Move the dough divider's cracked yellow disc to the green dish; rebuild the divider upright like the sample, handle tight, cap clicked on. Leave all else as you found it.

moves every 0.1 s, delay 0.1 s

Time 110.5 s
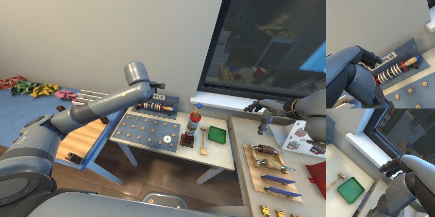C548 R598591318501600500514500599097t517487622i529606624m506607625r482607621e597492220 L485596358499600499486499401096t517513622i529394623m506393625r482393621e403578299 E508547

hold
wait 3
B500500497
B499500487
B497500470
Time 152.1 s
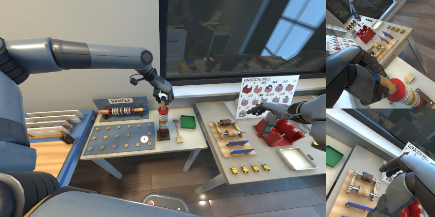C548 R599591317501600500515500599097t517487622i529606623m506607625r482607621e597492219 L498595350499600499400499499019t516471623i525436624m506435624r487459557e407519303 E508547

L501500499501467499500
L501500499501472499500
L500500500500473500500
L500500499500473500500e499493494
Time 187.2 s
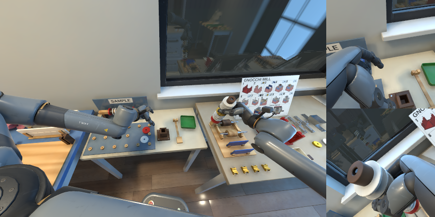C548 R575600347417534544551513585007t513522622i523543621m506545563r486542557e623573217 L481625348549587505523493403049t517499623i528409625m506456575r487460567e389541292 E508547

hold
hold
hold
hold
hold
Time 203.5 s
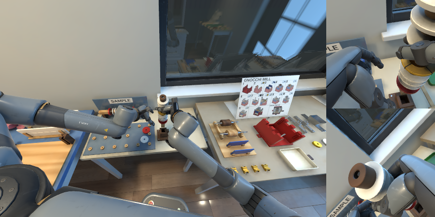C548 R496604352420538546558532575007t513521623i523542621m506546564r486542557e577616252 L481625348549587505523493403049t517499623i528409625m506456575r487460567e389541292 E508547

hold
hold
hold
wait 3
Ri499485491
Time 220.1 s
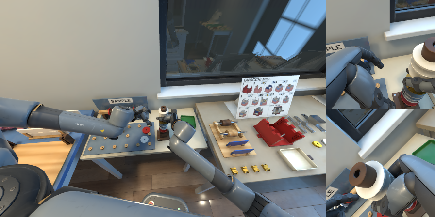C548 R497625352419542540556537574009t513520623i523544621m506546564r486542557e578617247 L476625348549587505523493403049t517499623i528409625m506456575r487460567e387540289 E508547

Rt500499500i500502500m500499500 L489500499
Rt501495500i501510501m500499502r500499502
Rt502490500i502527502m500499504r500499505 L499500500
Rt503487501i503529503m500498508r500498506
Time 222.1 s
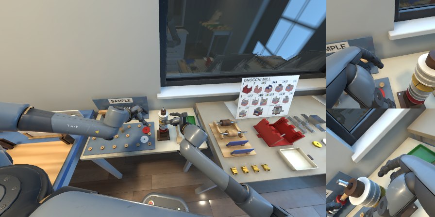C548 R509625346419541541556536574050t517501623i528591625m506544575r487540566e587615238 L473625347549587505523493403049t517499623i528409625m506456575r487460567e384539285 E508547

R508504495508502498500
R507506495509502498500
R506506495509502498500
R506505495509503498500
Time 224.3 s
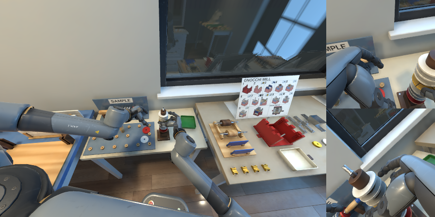C548 R503628350424534556562513577050t517501623i528591625m506544575r487540566e570622230 L473625347549587505523493403049t517499623i528409625m506456575r487460567e384539285 E508547

hold
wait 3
R501500500
R501500501
hold
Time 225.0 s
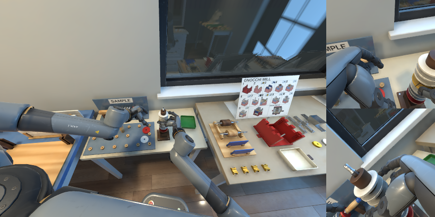C548 R502628350424534556562513577050t517501623i528591625m506544575r487540566e570622231 L473625347549587505523493403049t517499623i528409625m506456575r487460567e384539285 E508547

R500500500
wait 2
Rt500506500i499494500
hold
Rt500506500i499494500
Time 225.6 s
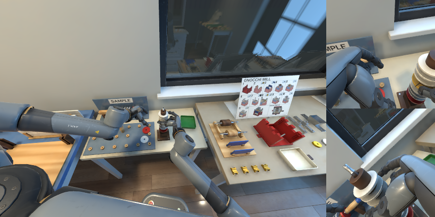C548 R502628350424534556562513577048t517502623i527589625m506544575r487540566e570622231 L473625347549587505523493403049t517499623i528409625m506456575r487460567e384539285 E508547

Rt500505500i499495500
Rt500505500i499495500
Ri499495500
Rt500503500i500495500
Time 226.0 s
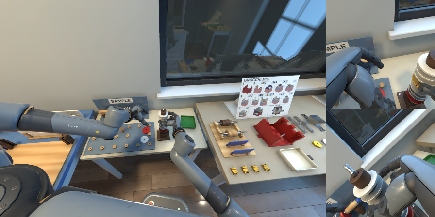C548 R502628350424534556562513577037t517510623i527581625m506544575r487540566e570622231 L473625347549587505523493403049t517499623i528409625m506456575r487460567e384539285 E508547

Rt500498500i500495500
Rt500503500
Rt501514499i499488498m500500498r500500498
Rt502526497i499480496m500500497r500500497
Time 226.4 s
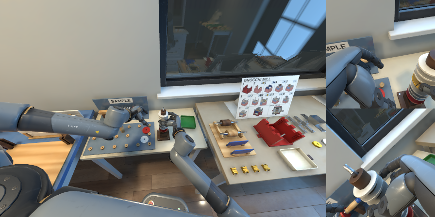C548 R502628350424534556562513577034t517510623i526577625m506544574r487540566e570622231 L473625347549587505523493403049t517499623i528409625m506456575r487460567e384539285 E508547

Rt502527496i498476494m500500497
Rt503528495i498474493m500500497r500500497
R500501500m500500497r500500497
Rm500500497
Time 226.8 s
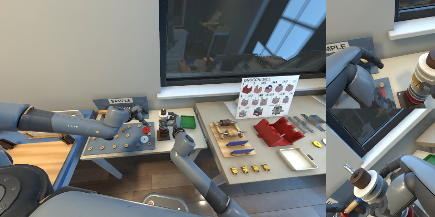C548 R502628350424534556562513577032t516513623i526577625m506544570r487540562e570622231 L473625347549587505523493403049t517499623i528409625m506456575r487460567e384539285 E508547

Ri498473493m500500497r500500497
hold
Rm500500497r500501497
hold
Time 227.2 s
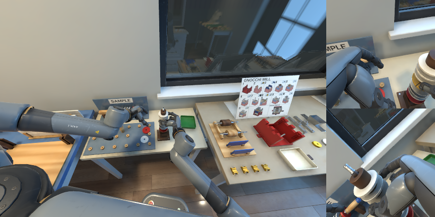C548 R502628350424534556562513577032t516513623i526577625m506544567r487540559e570622231 L473625347549587505523493403049t517499623i528409625m506456575r487460567e384539285 E508547

Rm500500497r500501498
R500500500
R500498500
R500494500m500501499r500501499e504499503
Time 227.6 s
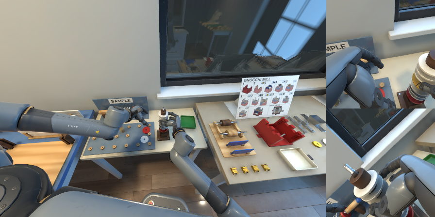C548 R502628350424534556562513577032t515513623i526577625m506544564r487542557e570622231 L473625347549587505523493403049t517499623i528409625m506456575r487460567e384539285 E508547

R500487500e506499506
R500481500e505498507
R500478499t506527495e505498508
R500476499e505498508
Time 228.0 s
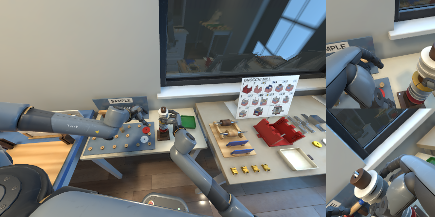C548 R502620350424534556562513577032t514513623i526577625m506545563r486543556e572621233 L473625347549587505523493403049t517499623i528409625m506456575r487460567e384539285 E508547

R500475500e504498510
R500474500e503498510
R500475500e502498510
R501475500e502498511
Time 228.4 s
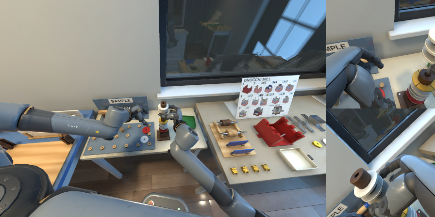C548 R502609350424534556562513577032t515513623i526577625m506545563r486543556e574620238 L473625347549587505523493403049t517499623i528409625m506456575r487460567e384539285 E508547

R502475500e502498511
R506476499e505497509
R518484499500499500500e514495501
R530492498t507528495e524493493
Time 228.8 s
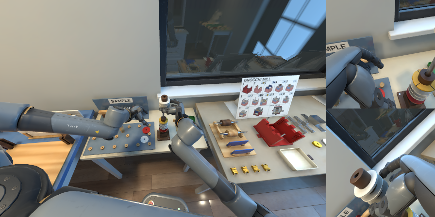C548 R506600350424534555562513577032t515513623i526577625m506545563r486543556e577619241 L473625347550587505523493403049t517499623i528409625m506456575r487460567e385539285 E508547

R536497497500498500500
R539499497500498500500
R539500497500498500500
R539500497500498500500e532484483
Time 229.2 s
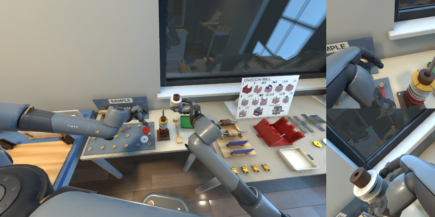C548 R520599349423534553560513579032t517512624i526577625m506545563r486543556e586616236 L472625347549587505523493403049t517499623i528409625m506456575r487460567e384539285 E508547

R538500498500498500500e532481484
R538500498500498500500e530479483
R539500497500498500500e529477482
R539501497500498500500
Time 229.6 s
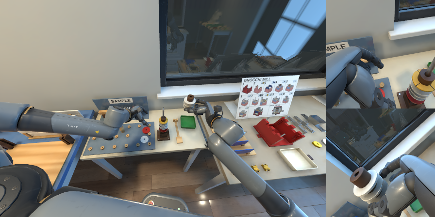C548 R539599347421534550557513581032t517512624i526577625m506545563r486543556e603605227 L472625347549587505523493403049t517499623i528409625m506456575r487460567e384539285 E508547

R539501498500498500500
R539501498500498500500
R539501497500498499500
R538500497500498499500t504528495 L500499500
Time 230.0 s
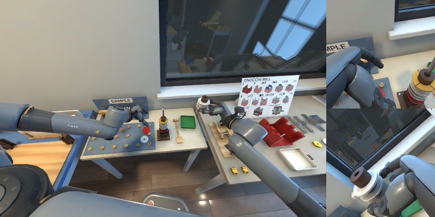C548 R556599346419534548554513583032t517512624i526577625m506545563r486543556e614593220 L473625347549587505523493403049t517499623i528409625m506456575r487460567e384539285 E508547

R537499497500498500500e521462490 L500494499
R534500498e518463492 L502490500
R528500498500499500500e514468495 L512494502
R522500499500499500500 L521502504
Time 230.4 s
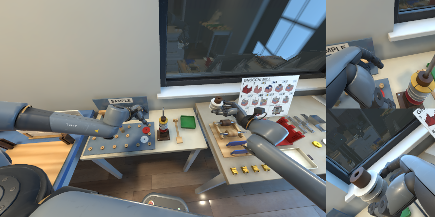C548 R570599345418534546552513584032t517512624i526577625m506545563r486543556e622577217 L475623348549587505523493403049t517499623i528409625m506456575r487460567e385538286 E508547

R515501500 L520506504
R510501500 L514506503
L507504500
hold
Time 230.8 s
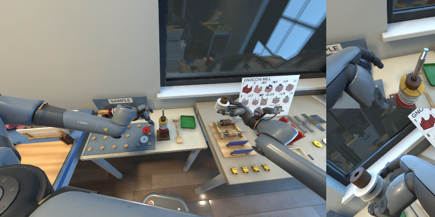C548 R575599345418534545552513585032t517512624i526577625m506545563r486543556e623572215 L481625349549587505523493403049t517499623i528409625m506456575r487460567e389541292 E508547

hold
hold
hold
R500500500500499500500
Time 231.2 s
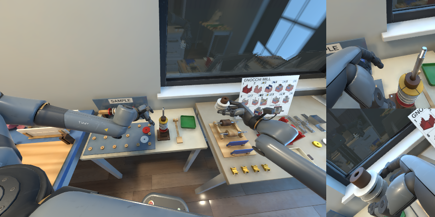C548 R574599345418534545552513585032t517512624i526577625m506545563r486543556e623572216 L481625349549587505523493403049t517499623i528409625m506456575r487460567e389541292 E508547

hold
Le497511496
Le493520492
R500499500 L499500500e491523491
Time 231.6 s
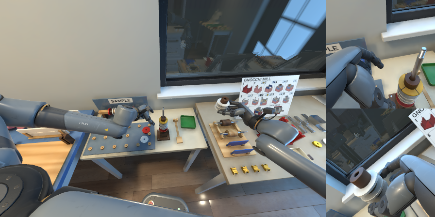C548 R574599345417534545551513585032t517512624i526577625m506545563r486543556e623571216 L481625349549587505523493403049t517499623i528409625m506456575r487460567e387545290 E508547

Re500499501 Le493523490
Le494523490
Le494524489
Le496526489
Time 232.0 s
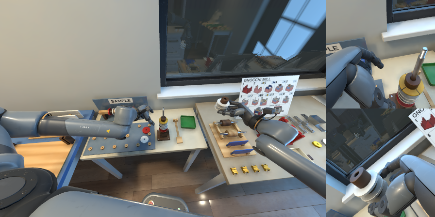C548 R574599345417534545551513585032t517512624i526577625m506545563r486543556e623571216 L481625349549587505523493403049t517499623i528409625m506456575r487460567e384556286 E508547

Le497528488
Le498529487
Le500530487
Le502532486
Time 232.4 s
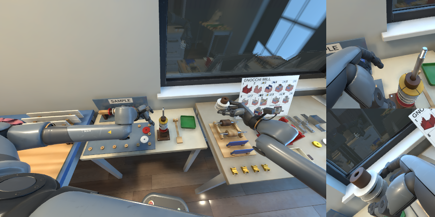C548 R574599345417534545551513585032t517512624i526577625m506545563r486543556e624571216 L481625349549587505523493403049t517499623i528409625m506456575r487460567e384568281 E508547

Le504535484
Le507538482
Le510540481
Le514541480
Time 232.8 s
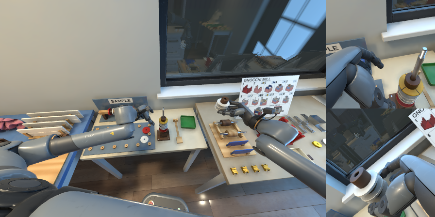C548 R574599345417534545551513585032t517512624i526577625m506545563r486543556e623571216 L481625349549587505522493403049t517499623i528409625m506456575r487460567e386584273 E508547

L500500500e518541478
Le523541478
Le528541477
L500501500501499500500e526533481
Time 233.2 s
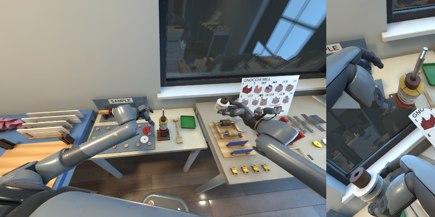C548 R574599345417534545551513585032t517512624i526577625m506545563r486543556e623571216 L481625349550587505522493403049t517499623i528409625m506456575r487460567e393597266 E508547

Le514516490
L500500500
hold
hold
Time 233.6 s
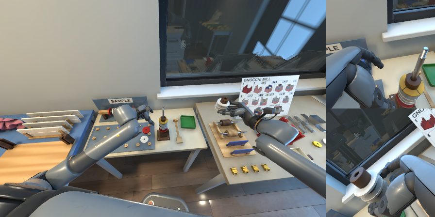C548 R574599345417534545551513585032t517512624i526577625m506545563r486543556e623571216 L481625349550587506523494403049t517499623i528409625m506456575r487460567e400606261 E508547

L502500500t500499500i500501500
L509502500t500493500i499506500
L517505500499500500500t500488500i499512500
L526507501t500493500i499507500m500500499
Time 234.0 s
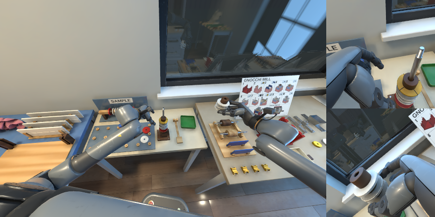C548 R575599345417534545551513585032t517512624i526577625m506545563r486543556e624571216 L485626349550587506523493403040t517493623i527415625m506456575r487460567e402607263 E508547

L531507502t501500500i500501500m500500501
L527505502t500497500i500502500m500500501
L520503502t500493500i499509499m500500499r500500499
L511501501t501481498i499520497m500500497r500500497
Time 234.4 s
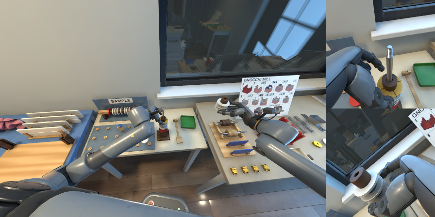C548 R574599345417534545551513585032t517512624i526577625m506545563r486543556e623571216 L496629350549587505523493403032t517487624i526421625m506456575r487460566e410611268 E508547

Lt500499500i500499500m500500499r500500501
Li501493501m500500501r500500501
Lr500500502
hold
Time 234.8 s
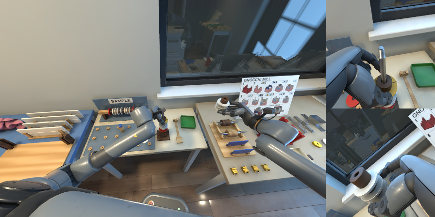C548 R574599345417534545551513585032t517512624i526577625m506545563r486543556e624571216 L497629350550587505523493403030t517485624i526422625m506456574r487460566e411611268 E508547

Lt500496500i500503500
Lt500493500i500505500
Lt500494500
Lt500496500i500505500
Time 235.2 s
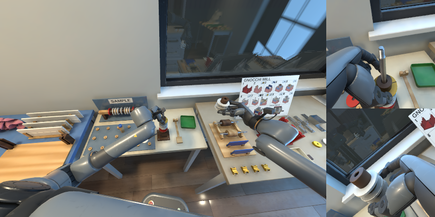C548 R574599345417534545551513585032t517512624i526577625m506545563r486543556e623571216 L497629350550587505523493403023t517480624i526425625m506456575r487460567e411611268 E508547

Lt500497500i500505500
Lt500497500i500505500
Lt500496500i500505500
Lt500496500i500505500
